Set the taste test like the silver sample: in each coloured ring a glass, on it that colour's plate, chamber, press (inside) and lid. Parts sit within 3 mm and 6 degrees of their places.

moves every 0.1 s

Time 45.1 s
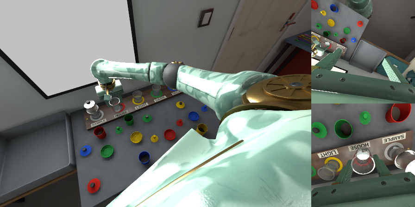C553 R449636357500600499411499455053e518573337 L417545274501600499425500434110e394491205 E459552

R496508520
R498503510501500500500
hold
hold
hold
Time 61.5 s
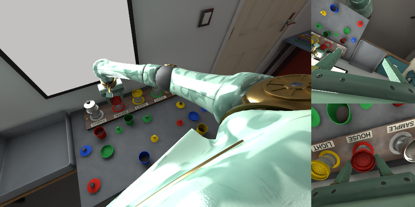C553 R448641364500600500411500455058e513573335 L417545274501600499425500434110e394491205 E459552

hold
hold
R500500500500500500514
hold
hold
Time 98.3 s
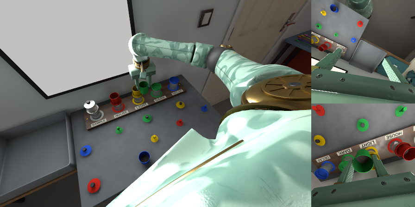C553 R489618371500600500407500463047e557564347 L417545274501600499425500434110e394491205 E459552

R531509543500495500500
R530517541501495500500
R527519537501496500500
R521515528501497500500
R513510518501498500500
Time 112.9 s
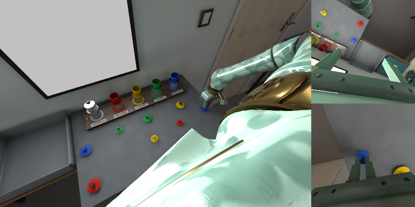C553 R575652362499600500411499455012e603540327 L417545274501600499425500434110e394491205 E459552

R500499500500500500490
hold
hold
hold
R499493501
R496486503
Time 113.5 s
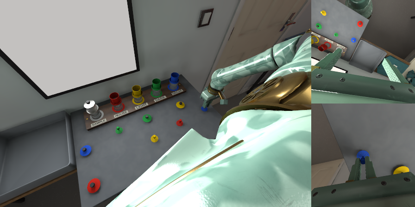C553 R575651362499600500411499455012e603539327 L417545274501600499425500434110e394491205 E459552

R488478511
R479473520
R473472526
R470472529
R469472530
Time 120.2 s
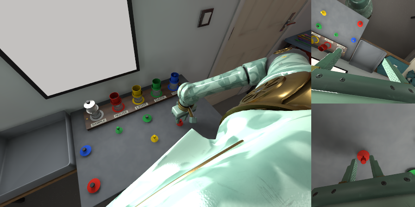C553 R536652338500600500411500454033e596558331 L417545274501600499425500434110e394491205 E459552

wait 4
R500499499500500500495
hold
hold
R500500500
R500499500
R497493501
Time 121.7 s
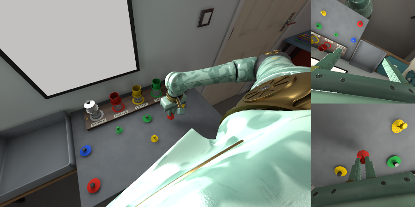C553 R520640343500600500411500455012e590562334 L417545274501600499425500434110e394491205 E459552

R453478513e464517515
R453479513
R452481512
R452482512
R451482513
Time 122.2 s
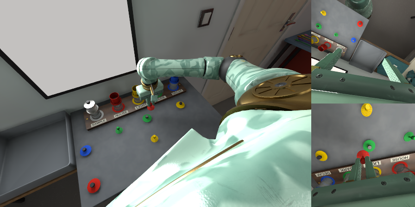C553 R493629350500600500411500455012e568570342 L417545274501600499425500434110e394491205 E459552

R451483513
R451484513
R452484513
R452485513
R451486513
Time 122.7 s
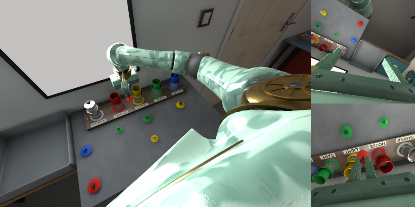C553 R466621358501600499411500455012e540569345 L417545274501600499425500434110e394491205 E459552

R452490513
R455496513
R466499510
R479500506
R491501503
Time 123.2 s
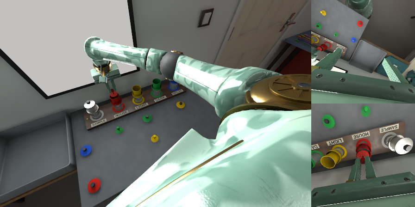C553 R448619363501600500411501455012e517565341 L417545274501600499425500434110e394491205 E459552

hold
hold
hold
hold
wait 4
R501505501
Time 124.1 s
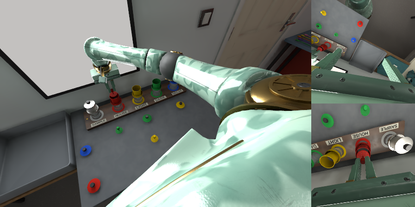C553 R448619363500600500411500455012e516565340 L417545274501600499425500434110e394491205 E459552

R501511501
R500518500
R500522499
R500520500
R500515500
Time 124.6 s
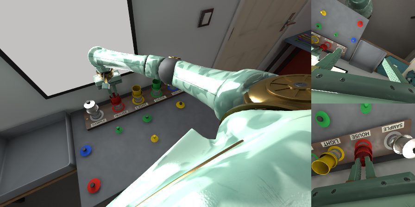C553 R448629364500600500411500455012e515569338 L417545274501600499425500434110e394491205 E459552

R500510499
R500505500
R501502500
hold
hold
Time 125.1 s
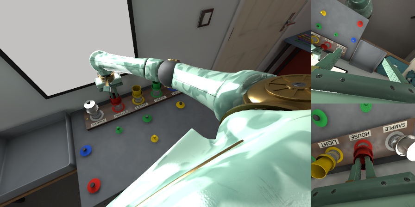C553 R448632364500600500411500455012e515570337 L417545274501600499425500434110e394491205 E459552

hold
R500500500500500500510
R500500500500500500505
hold
hold
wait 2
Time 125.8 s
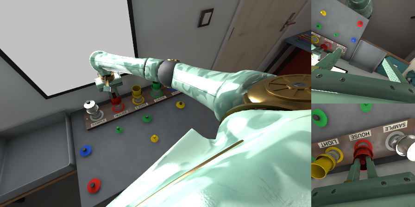C553 R448632364500600500411500455017e515570337 L417545274501600499425500434110e394491205 E459552

R500495499
R501488499
R502483493
R503483483
R505491470500500500516
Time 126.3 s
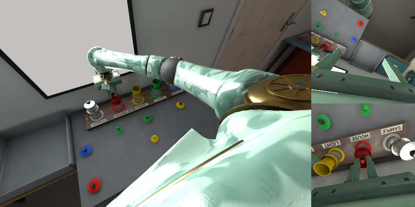C553 R448626360500600500411500455017e518569339 L417545274501600499425500434110e394491205 E459552

R507504460
R508518456
R508530457
R507535460
R506535463499501500500
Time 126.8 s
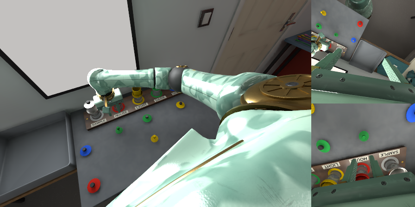C553 R452636338500600501411500455033e525578337 L417545274501600499425500434110e394491205 E459552

R506530469
R504521478
R502511488
R501504495
hold
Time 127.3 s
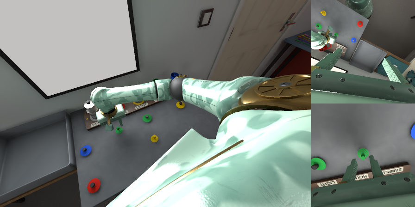C553 R454646328500600500410500456033e526584333 L417545274501600499425500434110e394491205 E459552

hold
R500504500
R501509501
R501511501
R500510500
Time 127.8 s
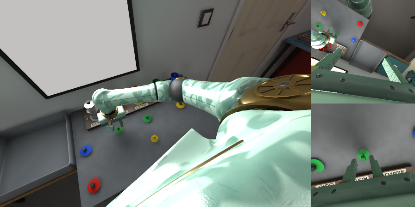C553 R454650328500600500410500456033e526585332 L417545274501600499425500434110e394491205 E459552

R500507500
R500504499
hold
hold
R500499500500500500475
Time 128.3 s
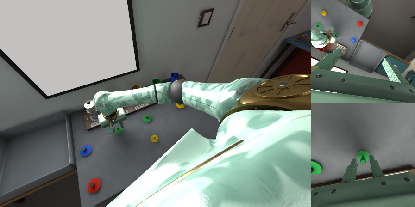C553 R454652328500600500410500456033e526586331 L417545274501600499425500434110e394491205 E459552

hold
hold
R501500500
R501500500500500500495
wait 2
R502492502
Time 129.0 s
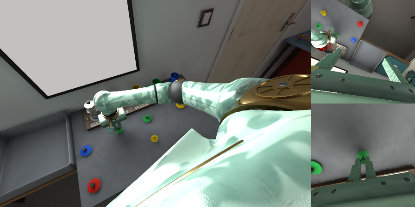C553 R454652328500600500410500456012e526586332 L417545274501600499425500434110e394491205 E459552

R505483506
R513476516
R521472527
R527470534500499500500
R529470535
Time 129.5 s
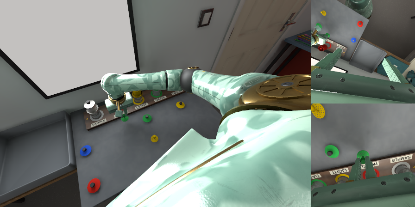C553 R464638341499600500411499455012e535579339 L417545274501600499425500434110e394491205 E459552

R529469536e527483513
R529470537
R529471536
R529471536
R530476538
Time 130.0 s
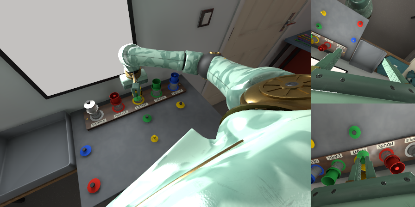C553 R480622361499600500411499455012e550569345 L417545274501600499425500434110e394491205 E459552

R531484540
R533492542
R534497543
R533500542
R531500539
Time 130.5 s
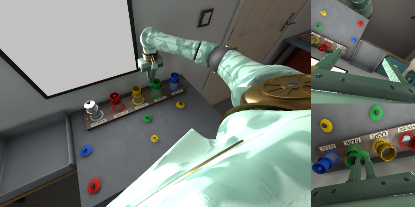C553 R498619384500600499411499455012e559564346 L417545274501600499425500434110e394491205 E459552

R524500529
R515500518
R507500508
hold
hold
hold
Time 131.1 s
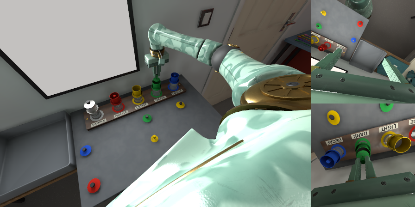C553 R504619391500600500411500455012e561563346 L417545274501600499425500434110e394491205 E459552

R500500500
R500503500
R500508500
R501514500501500500500
R500520499
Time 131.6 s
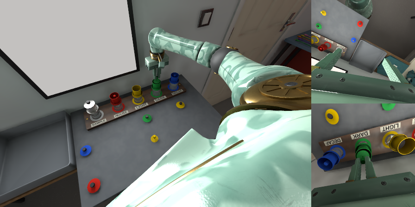C553 R504624391500600500411500455012e560564346 L417545274501600499425500434110e394491205 E459552

R500521499
R500519500
R500513500
R500508499
hold
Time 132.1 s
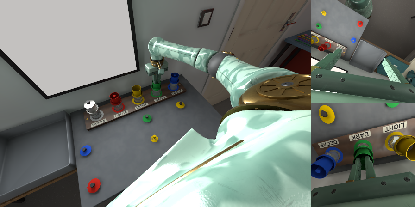C553 R504632391500600501411500455012e559568345 L417545274501600499425500434110e394491205 E459552

R500501500
hold
hold
R500500500500500500510
R500500500500500500505
hold
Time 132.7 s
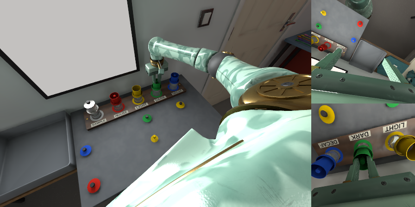C553 R504632391500600500411500455019e559568345 L417545274501600499425500434110e394491205 E459552

R500500499
R500499499
R500492499
R500485497
R500483488
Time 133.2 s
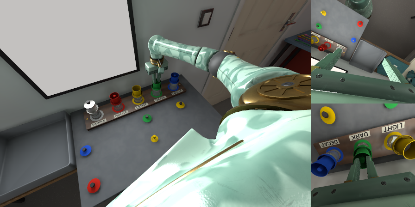C553 R504629390500600501411500455017e560567345 L417545274501600499425500434110e394491205 E459552

R500485477500500500516
R500493463
R499501452
R498508448
R498513447
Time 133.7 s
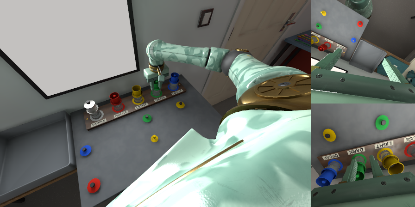C553 R503626370500600501411500455033e570565343 L417545274501600499425500434110e394491205 E459552

R499515447
R499516447498500500500
R499517448
R498517449
R498518449
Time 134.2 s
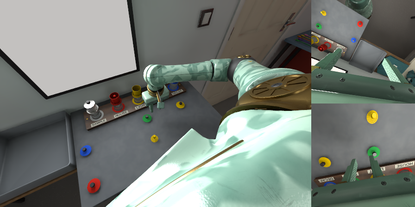C553 R502635342500600500411500455033e574570340 L417545274501600499425500434110e394491205 E459552

R498520450e495521491
R498521453
R499520458
R499515468
R499509479
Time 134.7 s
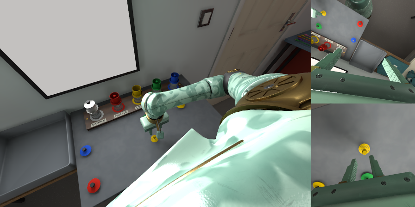C553 R501645319500600500411500455033e571580335 L417545274501600499425500434110e394491205 E459552

R500504490
R500501498500500499500
hold
hold
R501507500
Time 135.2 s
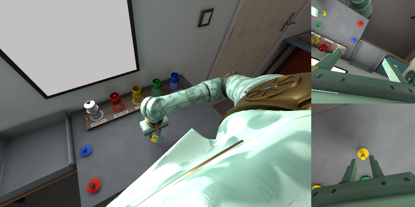C553 R501646316501600500411500455033e570581334 L417545274501600499425500434110e394491205 E459552

R501514500
R500513500
R500509500
hold
hold
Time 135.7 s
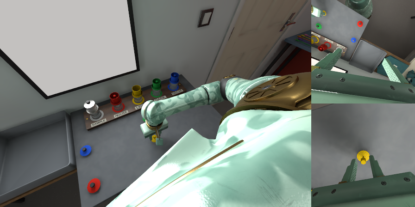C553 R501652316501600500411500455033e570583333 L417545274501600499425500434110e394491205 E459552

hold
R500500500500500500475
hold
hold
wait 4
R501499500500500500495
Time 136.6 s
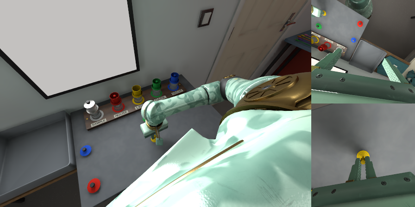C553 R501652316501600500411500455012e570583333 L417545274501600499425500434110e394491205 E459552

hold
hold
hold
R499493502
R497485506
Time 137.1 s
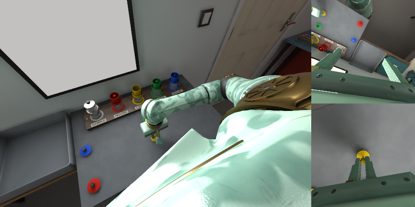C553 R501650317501600500411500455012e570583333 L417545274501600499425500434110e394491205 E459552

R492477518
R487472530
R484471538
R483473541500500501500
R483474542
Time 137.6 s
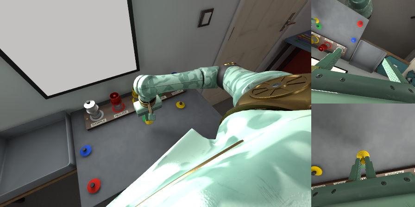C553 R493635335500600500411500455012e566575339 L417545274501600499425500434110e394491205 E459552

R482474543
R482474543
R482475542
R482475543
R482477543
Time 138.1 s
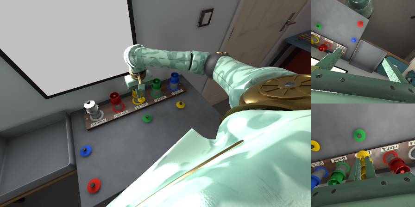C553 R483622359500600499411500455012e555568345 L417545274501600499425500434110e394491205 E459552

R482484544
R482493542
R486498532
R492500520
R497500509
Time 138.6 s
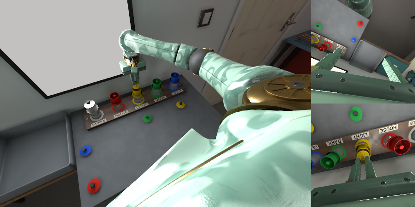C553 R476619377500600499411500455012e542566346 L417545274501600499425500434110e394491205 E459552

hold
R500500500
hold
R500501500
R501506500
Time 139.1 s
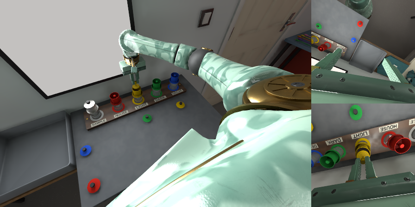C553 R476619377500600500411500455012e541566346 L417545274501600499425500434110e394491205 E459552

R501512500
R501518500
R500521500
R500520500
R500517499
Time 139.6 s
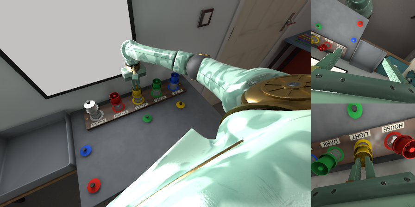C553 R476629377500600500411500455012e540570344 L417545274501600499425500434110e394491205 E459552

R500511499
R500505500
R501502500
hold
hold
R501501499500500500510
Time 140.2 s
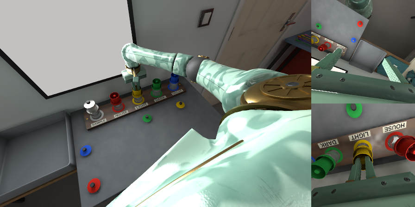C553 R476632377500600500411500455012e540571344 L417545274501600499425500434110e394491205 E459552

R501501499500500500505
hold
hold
hold
hold
R500495500
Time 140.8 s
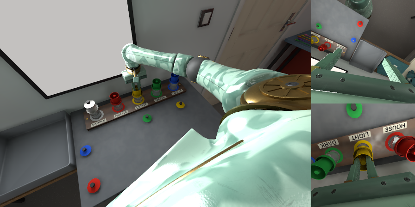C553 R476632377500600500411500455017e540572344 L417545274501600499425500434110e394491205 E459552

R500487499
R498483492
R494483481
R489488468500500500520e501502499
R486496456
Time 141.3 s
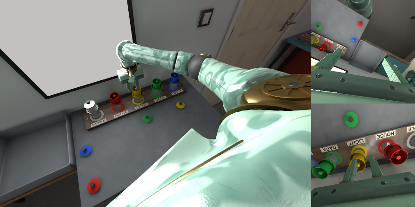C553 R472625367499600501411500455037e542570345 L417545274501600499425500434110e394491205 E459552

R484502449
R483506447
R483508447
R483509447
R483509447499500500500
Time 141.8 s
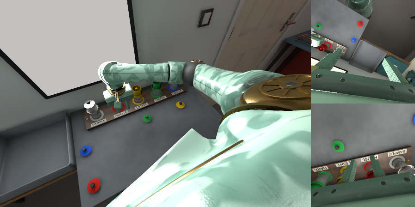C553 R463629338500600501411500455037e537574342 L417545274501600499425500434110e394491205 E459552

R483509448
R483510448e477513487
R483511448e475514484
R484511448e474513483
R484512448e473512481
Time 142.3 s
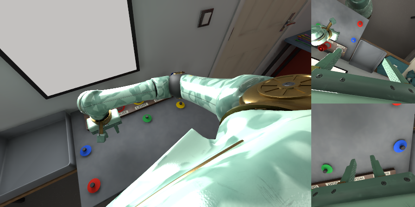C553 R454635309500600500411500455037e524581335 L417545274501600499425500434110e394491205 E459552

R484513448e472513478
R484514449e472513475
R484515449e473513472
R484515450499500500500e474512469
R484516451e475512467
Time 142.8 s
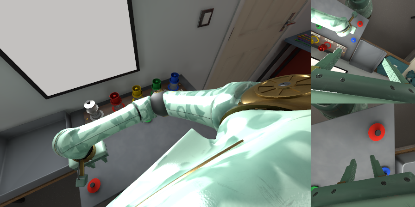C553 R445643282500600500411500455037e508588320 L417545274501600499425500434110e394491205 E459552

R485516452e477510465
R487514459e482508469
R491509472
R496505485
R499502495
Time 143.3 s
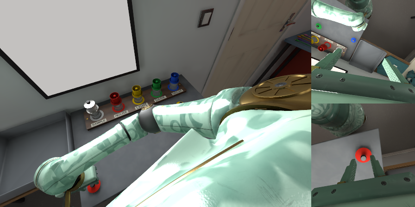C553 R439649266500600500411500455037e499591306 L417545274501600499425500434110e394491206 E459552

R500501499500500500500
hold
hold
R500504501
R500510502
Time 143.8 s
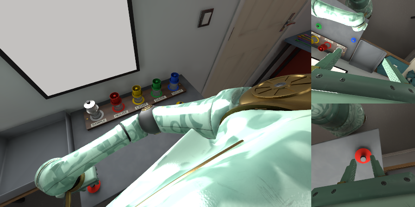C553 R439650266500600500411500455037e499592306 L417545274501600499425500434110e394491205 E459552

R500512502
R500511501
R500508500
R500504499
hold
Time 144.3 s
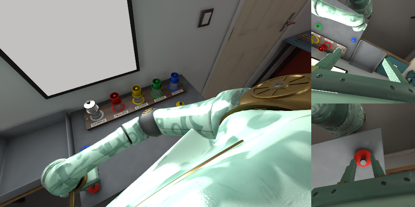C553 R439655266500600500411500455037e500593304 L417545274501600499425500434110e394491205 E459552

hold
R500500500500500500473
hold
hold
hold
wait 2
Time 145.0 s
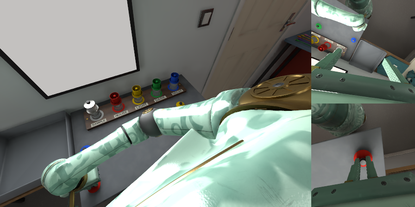C553 R439655266500600500411500455016e500593304 L417545274501600499425500434110e394491205 E459552

R501492503500500500490
R502484508
R503478523
R503475539
R504475548500500500500
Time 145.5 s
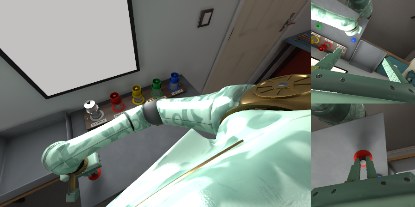C553 R440645279500600500411500455016e503590313 L417545274501600499425500434110e394491205 E459552

R505476551
R505477551
R505478552
R504479552
R505480552
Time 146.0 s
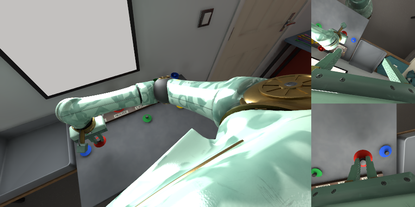C553 R443633307500600499411500455016e511581328 L417545274501600499425500434110e394491205 E459552

R505482553
R505483553e512489514
R505484553
R505486554
R505487555
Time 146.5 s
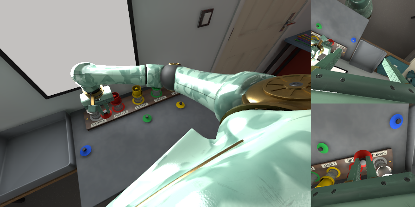C553 R445624337500600499411500455016e517574337 L417545274501600499425500434110e394491205 E459552

R505488554
R505489553
R505491549
R504494537
R502497524
